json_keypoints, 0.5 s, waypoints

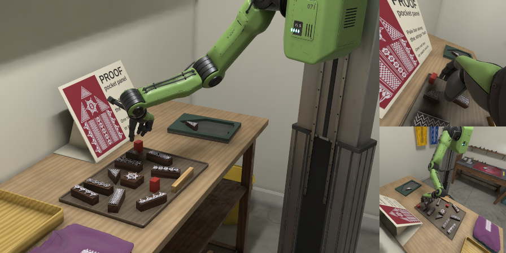R 317 -524 106, 2 -27 -96, -94 -33 8, 39, tips 15 20 124, 24 74 125, 6 74 125, -10 40 66. Base. Camera 1337 845 854, -63 -67 -39, -74 67 3
{"arm": {"points": [314.8, -491.2, 221.1, 344.7, -514.3, 103.4, 289.0, -533.6, 107.9], "thumb": [15.0, 19.8, 124.1], "index": [23.6, 73.7, 125.4], "middle": [6.5, 74.2, 125.4], "ring": [-10.0, 40.2, 66.5]}, "base": [0.0, 0.0, 0.000]}

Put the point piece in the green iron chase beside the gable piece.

{"arm": {"points": [312.9, -505.8, 174.4, 347.3, -524.6, 57.2, 291.3, -543.5, 58.7], "thumb": [15.1, 19.5, 124.0], "index": [23.6, 74.3, 125.2], "middle": [6.4, 73.5, 125.9], "ring": [-10.0, 40.2, 66.6]}}
